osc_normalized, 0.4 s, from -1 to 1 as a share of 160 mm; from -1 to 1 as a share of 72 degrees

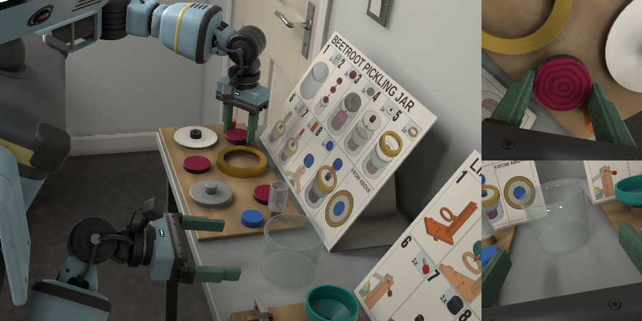R 436 -65 66, 98 -2 -17, -2 -100 -1, 110. L 570 363 37, 0 0 -100, -64 76 0, 54. Base. Camera 228 -792 690, 25 82 -52, 97 -25 8

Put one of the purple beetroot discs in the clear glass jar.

[0.000, 0.000, 0.000, 0.000, 0.000, 0.000, -1.00, -0.004, -0.157, 0.447, -0.001, -0.001, -0.024, 0.05, 0.000, 0.000, 0.000]
